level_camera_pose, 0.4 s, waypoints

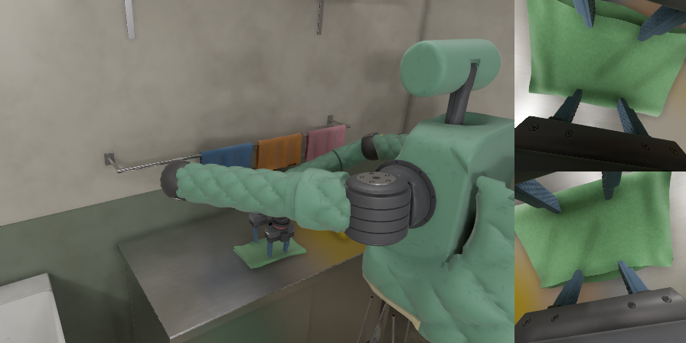R 51 913 1396, 4 100 -6, -88 1 -48, 64. L 106 912 1297, -4 100 5, 88 1 47, 64. Base. Camera 948, 1 40 92, 100 -3 0
R513728599504600494412501452064 L527728574496600505588501547064 B500500500

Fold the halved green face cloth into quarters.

R512732599504600494412501452064 L526732574496600506588501547064
